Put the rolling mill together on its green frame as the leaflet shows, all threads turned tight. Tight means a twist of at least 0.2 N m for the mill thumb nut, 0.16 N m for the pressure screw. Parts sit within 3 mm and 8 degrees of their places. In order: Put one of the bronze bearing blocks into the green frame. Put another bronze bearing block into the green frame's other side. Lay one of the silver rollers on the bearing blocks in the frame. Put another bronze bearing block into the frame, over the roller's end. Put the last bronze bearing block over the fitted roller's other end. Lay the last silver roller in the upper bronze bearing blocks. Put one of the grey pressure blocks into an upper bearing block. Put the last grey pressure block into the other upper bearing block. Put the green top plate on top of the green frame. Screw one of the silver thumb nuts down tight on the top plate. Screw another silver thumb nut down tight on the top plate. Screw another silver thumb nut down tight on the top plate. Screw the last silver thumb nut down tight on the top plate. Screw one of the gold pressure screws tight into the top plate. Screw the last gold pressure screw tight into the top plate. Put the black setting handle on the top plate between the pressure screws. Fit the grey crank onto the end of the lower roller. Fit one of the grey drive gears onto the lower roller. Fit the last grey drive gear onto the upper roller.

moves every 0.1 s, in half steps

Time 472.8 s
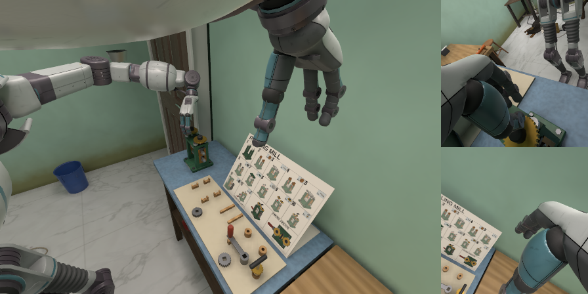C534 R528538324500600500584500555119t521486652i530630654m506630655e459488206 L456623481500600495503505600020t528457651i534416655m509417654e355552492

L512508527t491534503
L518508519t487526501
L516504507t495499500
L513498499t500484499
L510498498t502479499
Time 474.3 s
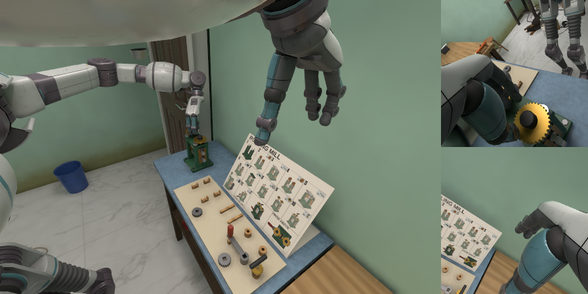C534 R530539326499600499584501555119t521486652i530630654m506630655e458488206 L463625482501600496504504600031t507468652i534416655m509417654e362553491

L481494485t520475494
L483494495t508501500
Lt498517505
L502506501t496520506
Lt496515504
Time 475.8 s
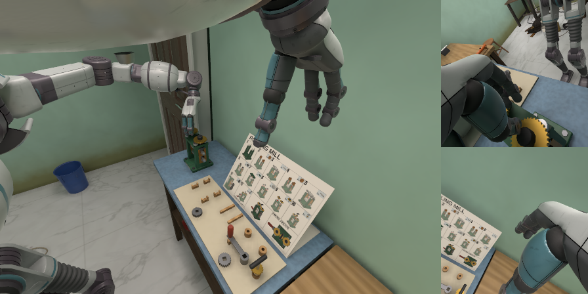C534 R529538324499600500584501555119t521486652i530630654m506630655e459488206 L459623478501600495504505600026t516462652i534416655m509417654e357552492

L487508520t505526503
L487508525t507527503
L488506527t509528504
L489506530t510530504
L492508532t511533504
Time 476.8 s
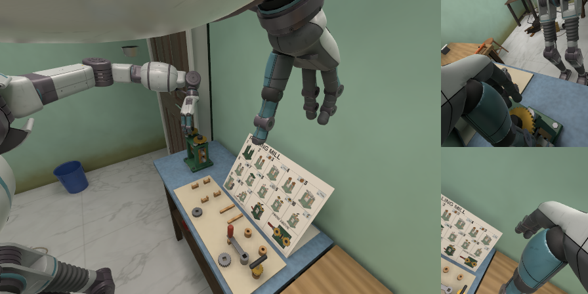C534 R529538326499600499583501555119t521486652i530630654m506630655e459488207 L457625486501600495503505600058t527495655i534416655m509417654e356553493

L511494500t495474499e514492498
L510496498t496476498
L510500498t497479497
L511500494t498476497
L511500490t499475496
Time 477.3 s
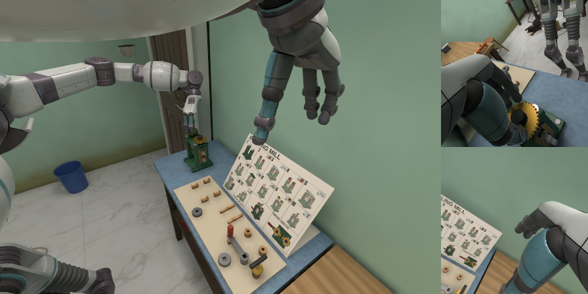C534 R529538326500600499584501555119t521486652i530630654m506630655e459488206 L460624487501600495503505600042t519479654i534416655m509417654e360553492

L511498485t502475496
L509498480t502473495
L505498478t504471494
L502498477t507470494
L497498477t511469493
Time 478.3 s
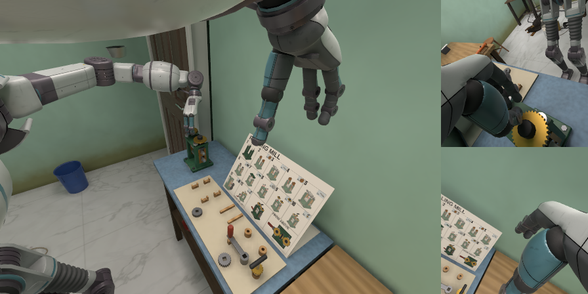C534 R528538325500600500584500555119t521486652i530630654m506630655e459488206 L460624481501600496503504600014t526451649i534416655m509417654e360553492

L495504496t496516504
L492504499t496516503
L488504501t496517503
L488506508t496517503
L488506512t498518503
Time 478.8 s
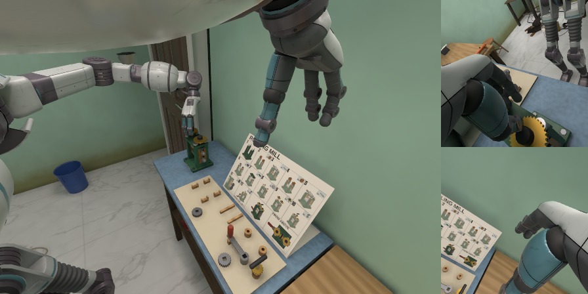C534 R529538324499600500584501555119t521486652i530630654m506630655e459488206 L459623479501600496503504600022t520459651i534416655m509417654e357553492

L489506515t500519503
L490506517t502521504e493494501
L490506522t503523504
L491506525t504525504
L494508528t504528504
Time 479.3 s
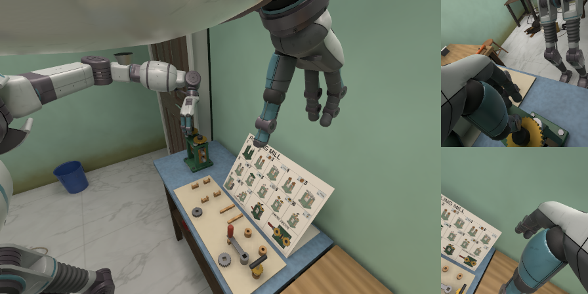C534 R529538324499600500584501555119t521486652i530630654m506630655e459488206 L457623480501600495504505600020t519457651i534416655m509417654e356552492

L498508530t504531504
L502510529t501532504
L507512529t498535504
L511514525t493535503
L516510514t492513500
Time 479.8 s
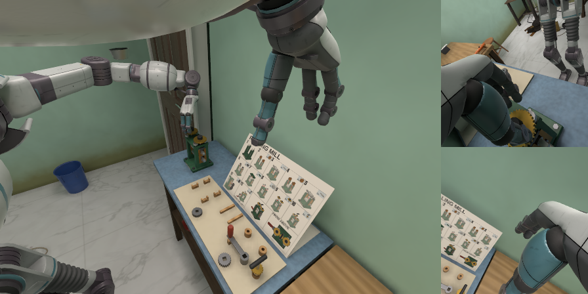C534 R528538326500600499583501555119t521486652i530630654m506630655e459488206 L456624485501600495503505600052t524489655i534416655m509417654e356553492

L514500504t497486499
L509498500t497479499
L505498498t499477498
Lt499479497
Lt500477496
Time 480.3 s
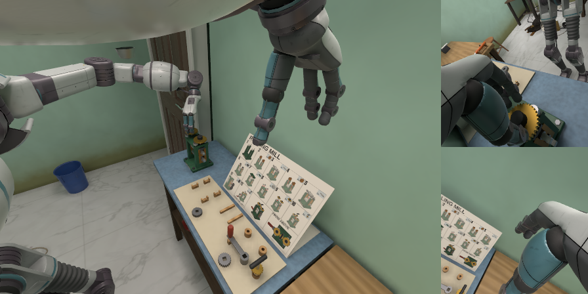C534 R529538325500600500584501555119t521486652i530630654m506630655e459488206 L459624486501600496503504600044t520481655i534416655m509417654e359553492

Lt501476496
Lt501475495
L500498496t502474495
L500496511500500500500t502473494
L501494518500484500500t502472494
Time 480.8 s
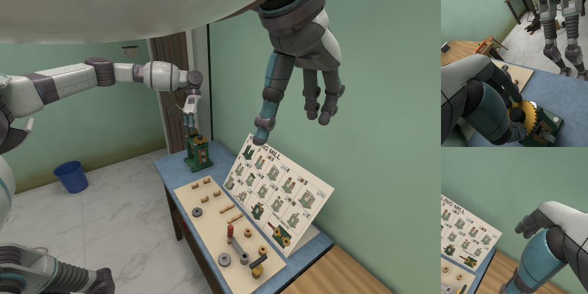C534 R529538326499600499584501555119t521486652i530630654m506630655e459488206 L459625488501600496503504600036t520473654i534416655m509417654e359553492

L500494511500442500500t503474494e443492510
L497494501500404500500e395486514
L494494495500386500500t504481495
L492498494499388497500t502496499i499502499e371486508
L495496491497402497500t504499500e394482503
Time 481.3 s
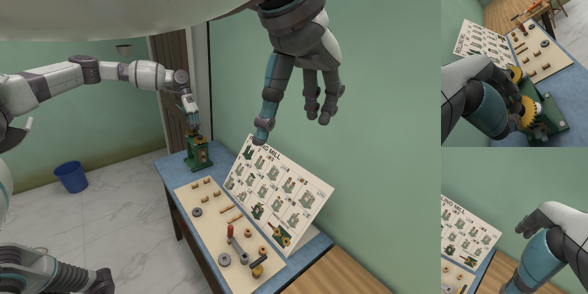C534 R528538325499600500584501555119t521486652i530630654m506630655e458488206 L459624491501600498435502576020t518457651i534416655m509417654e338550494

L500496491497416497500t505501500e415478499
L501496492499426497500t505502501e434476497
L499498493501432498500t505502501e451476496
L498496495502438496500t504502501
L498498495502442496500t503502500
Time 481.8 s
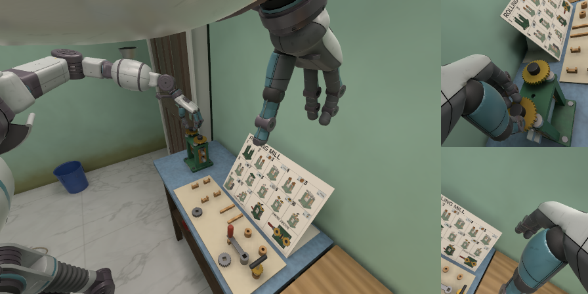C534 R529538325499600500584501555119t521486652i530630654m506630655e458488206 L459624490502600498403502523026t523463653i533417654m509417654e324544494

L497502497501444498500t501502500
L501500498501442498500t499503500e481500498
L501498498501442498500t497503501i500499500e489516500
L501498498501442498500
L499500497500438500500t498502500
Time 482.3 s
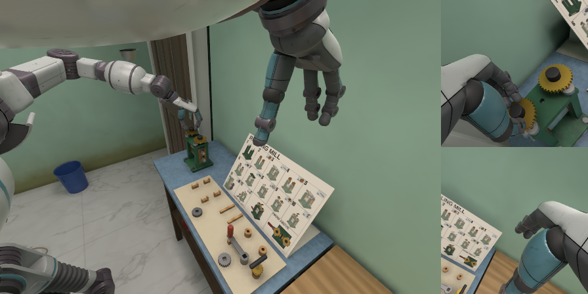C534 R529539325499600499584501555119t521486652i530630654m506630655e459488206 L458625489502600499403502474030t522466653i533417654m509417654e320545493

L501496498501430498500t499501500
L501500498502422501500
L503500497502412501500e564500504
L505500498502400501500
L505498498502388501500e616494499
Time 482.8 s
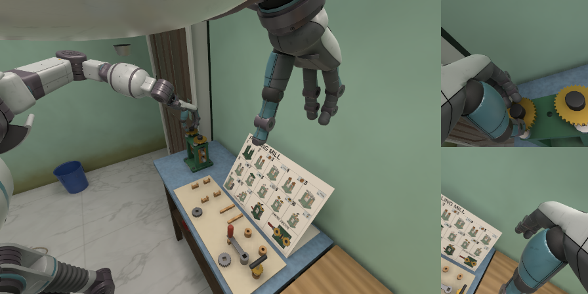C534 R529538325500600499584501555119t521486652i530630654m506630655e458488206 L458624489503600500443501418031t521468653i533416654m509417654e331546494

L505502498501382503500
L505502498502398505500e622502491
L503506497502440505500
L500504500
hold
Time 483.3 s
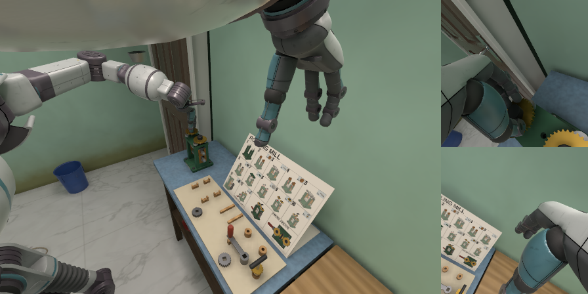C534 R529539325499600499584501555119t521486652i530630654m506630655e459488206 L459625489501600501506501400031t521468653i533416654m509417654e352547493

hold
hold
hold
Lt500499500m500501500
Lt500495500i500503500m500504500
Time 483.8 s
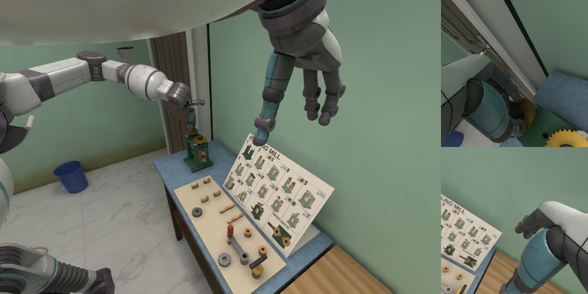C534 R529538325499600500584501555119t521486652i530630654m506630655e459488206 L459625489501600501506501400031t521467653i533416654m509417654e352547493

Lm500505500
Lt501495500i500504500m500505500
Lt500495500i500504500m500505500
Lt500495500m499500500
Lt500494500i500504501m500499500
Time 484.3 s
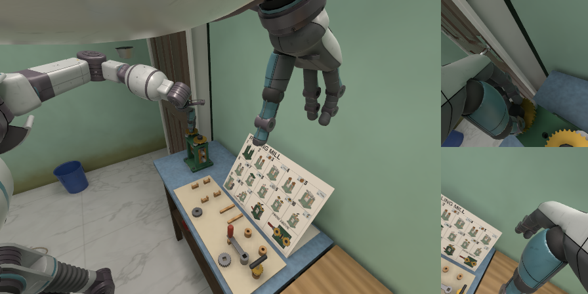C534 R529538325499600500584501555119t521486652i530630654m506630655e459488206 L459625489501600501506501400022t521463654i534421654m509421655e353547493

Lt501496499i500501500m500502499
Lt502486496i499505498m500509497
Lt503476492i498510496m499514495
Lt503472489i498512495m499514494
Lt503472490
L499502502502502501500i498512496m499514494
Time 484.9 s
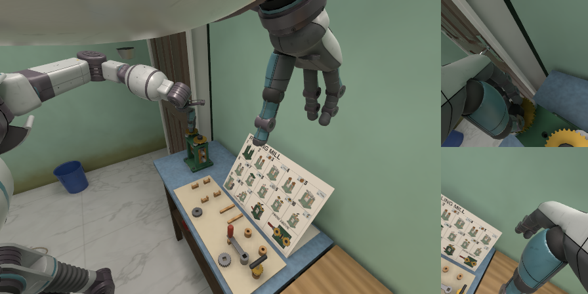C534 R529538325499600500584501555119t521486652i530630654m506630655e459488206 L459625489501600501506501400017t521461653i533423654m509423654e353547493

L499500502502526501500
L499500502501556498500
L497500503501576498500e413494507
L497500503501584498500
L497500503501586498500
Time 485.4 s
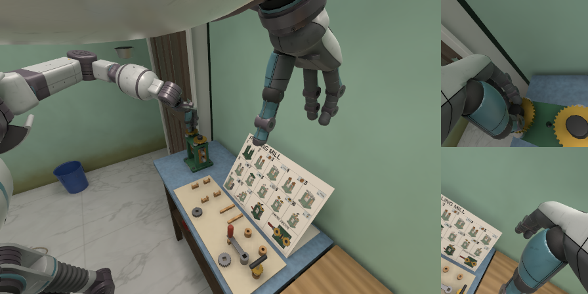C534 R529538325500600500584501555119t521486652i530630654m506630655e458488206 L459625489501600501461501408017t522461653i533423654m508424654e339546494

L497500503501586498500e410500499
L498500504499584497500
L498500504499584497500
L498500504499578497500e450496495
L497500503499572497500t501473490i499513496m500513495e467484496
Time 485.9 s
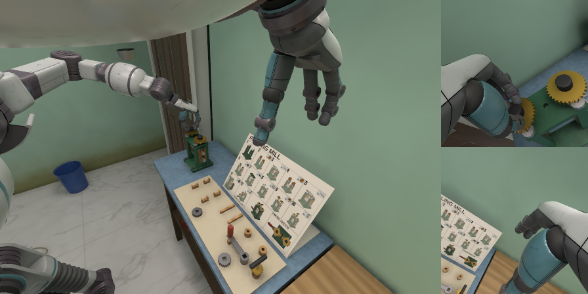C534 R529538325499600500584501555119t521486652i530630654m506630655e459488206 L458625489502600500410502456017t522460653i533422654m508424654e322546494

L498500504499566497500
L499500502499562497500
L501500503499558497500
L501500503499556497500
L501500503498554499500e514506502
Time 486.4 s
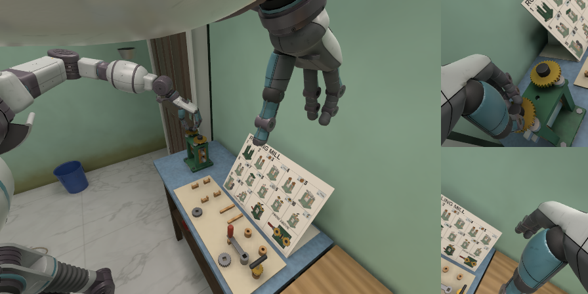C534 R529538325500600500584501555119t521486652i530630654m506630655e459488206 L458625489503600499400503507017t522460653i534423654m509423654e321545493

L504500502498552499500
L504500502500550500500
L501500503500550500500
L501500503500550500500t500473490
L501500503498550499500
